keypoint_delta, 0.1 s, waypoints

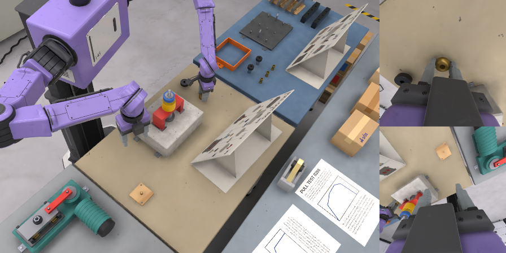R -104 954 603, -1 100 0, -85 0 -52, 62. L 166 1241 1036, 0 100 0, 28 0 -96, 36. Base. Camera 1237, 7 82 56, 100 -8 0

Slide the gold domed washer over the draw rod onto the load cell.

R499500500502500500502500500 L495458493489500533510501463 B501500500
